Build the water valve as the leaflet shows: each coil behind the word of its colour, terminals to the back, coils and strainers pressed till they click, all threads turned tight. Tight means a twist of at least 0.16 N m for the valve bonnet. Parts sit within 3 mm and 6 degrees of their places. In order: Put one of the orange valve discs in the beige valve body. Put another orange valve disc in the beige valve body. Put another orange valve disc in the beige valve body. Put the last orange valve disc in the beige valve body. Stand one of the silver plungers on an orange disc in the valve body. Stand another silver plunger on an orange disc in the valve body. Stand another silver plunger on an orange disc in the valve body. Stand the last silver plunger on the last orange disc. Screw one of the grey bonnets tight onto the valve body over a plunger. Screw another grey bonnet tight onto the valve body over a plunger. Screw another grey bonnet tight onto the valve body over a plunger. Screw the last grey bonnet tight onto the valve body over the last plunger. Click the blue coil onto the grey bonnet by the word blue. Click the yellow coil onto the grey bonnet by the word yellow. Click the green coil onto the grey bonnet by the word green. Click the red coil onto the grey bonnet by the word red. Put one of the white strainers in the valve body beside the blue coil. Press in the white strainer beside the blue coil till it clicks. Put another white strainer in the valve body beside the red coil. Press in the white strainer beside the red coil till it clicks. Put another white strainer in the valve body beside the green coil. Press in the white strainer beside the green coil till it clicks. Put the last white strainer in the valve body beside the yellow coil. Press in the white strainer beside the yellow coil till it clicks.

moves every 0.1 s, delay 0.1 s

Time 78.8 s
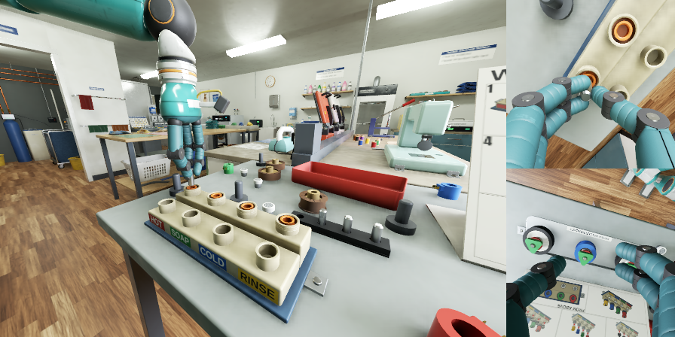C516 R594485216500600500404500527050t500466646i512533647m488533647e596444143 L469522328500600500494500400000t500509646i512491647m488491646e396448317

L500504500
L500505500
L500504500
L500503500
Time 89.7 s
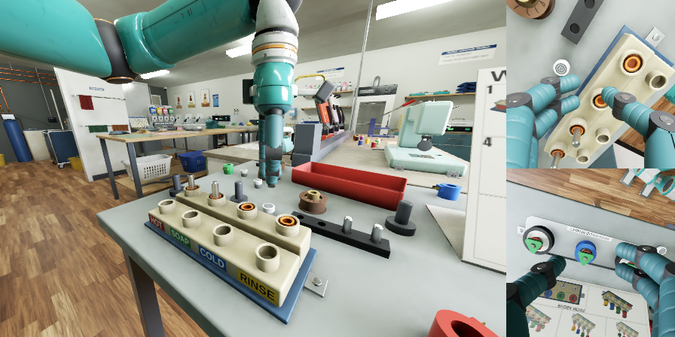C516 R594486216500600500404500527050t500466646i512533647m488533647e596444143 L510519313500600500493500400020t500519646i512482647m488482646e436471337

L558503488500500500500
L547508490
L535512493
L521513496
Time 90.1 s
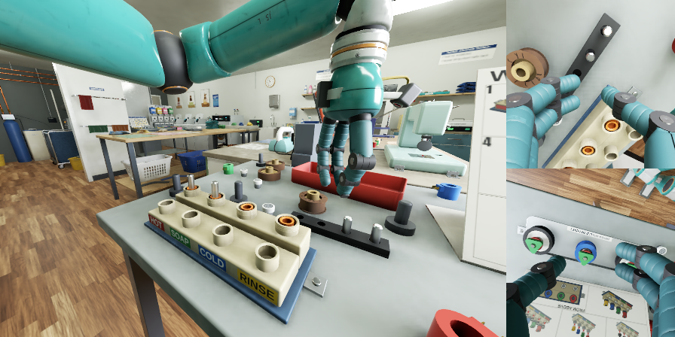C516 R594486216500600500404500527050t500466646i512533647m488533647e595444143 L531521308499600500493500400020t500519646i512482647m488482646e462476335

L509512498
L503508500
hold
hold
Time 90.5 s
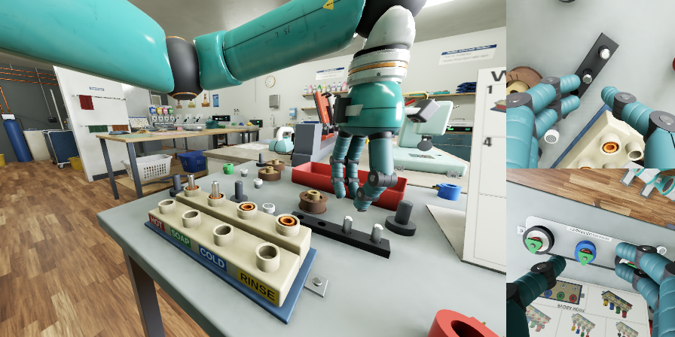C516 R594486216500600500404500527050t500466646i512533647m488533647e596444143 L537525307500600500494500400020t500519646i512482647m488482646e467479334

L499500500
L499501500
L499505500
L500511500
L500516500
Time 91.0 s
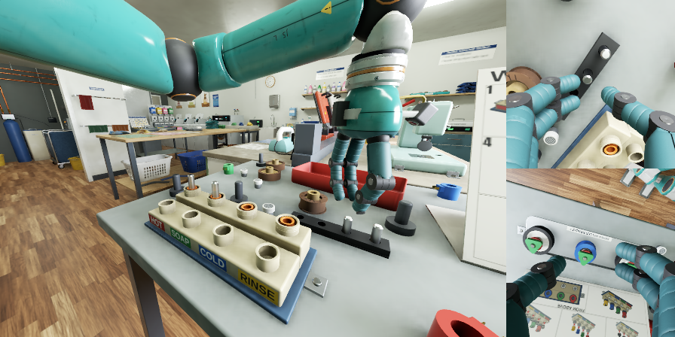C516 R594486216500600500404500527050t500466646i512533647m488533647e596444143 L537527307500600500494500400020t500519646i512482647m488482646e467479334

L500518499
L500516499
L500513500t500498500i500502500m500502501
L500509500t500496499i500503499m500502500
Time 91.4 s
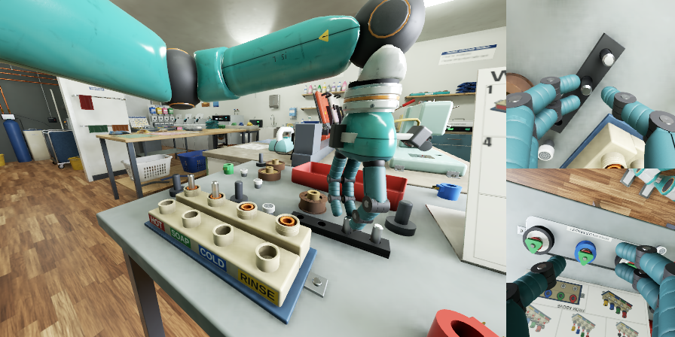C516 R594486216500600500404500527050t500466646i512533647m488533647e596444143 L537534307500600500493500400020t500519646i512482647m488482646e467483333

L500506500t500498500i500502500m500502500
L500503500t500497499i500503499m500502499
Lt500501500i500501500m500501500
Lt500501500
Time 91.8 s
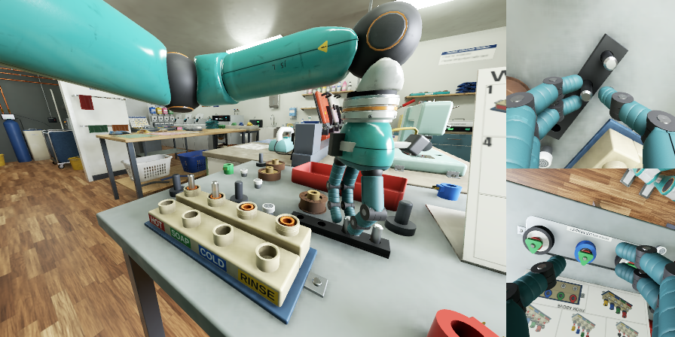C516 R594486216500600500404500527050t500466646i512533647m488533647e596444143 L537536307500600500493500400015t500517645i512484646m488484646e466484333

Li500499500
Lt500497500i500504500m500504500
Lt500496500m500505500
Li500504500m500505500
Lt500496500i500505500m500505500
Lt500496500m500505500
Lt500496500i500505500m500505500
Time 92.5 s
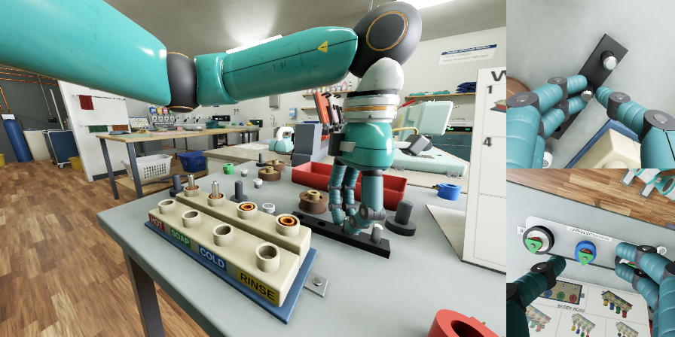C516 R594486216500600500404500527050t500466646i512533647m488533647e596444143 L537536307500600500493500400008t500513645i512488646m488489647e466484333

Lt500498500i500501500m500505500
Lt500498499i500502499m500502499
hold
L500498500t500496499i500504499m500502499
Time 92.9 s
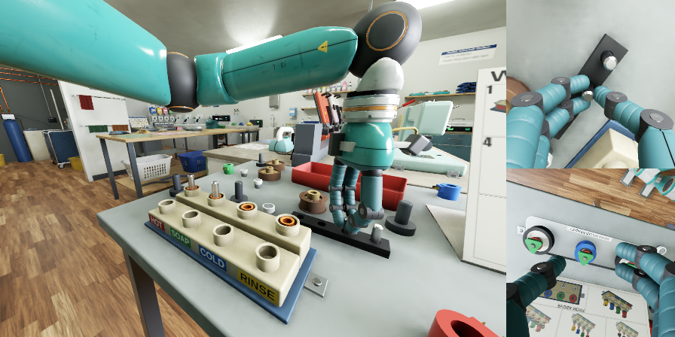C516 R594486216500600500404500527050t500466646i512533647m488533647e596444143 L537536307500600500493500400002t500511645i512491647m488493647e466484333

L500494500
L500489500
L499486500
L498480500
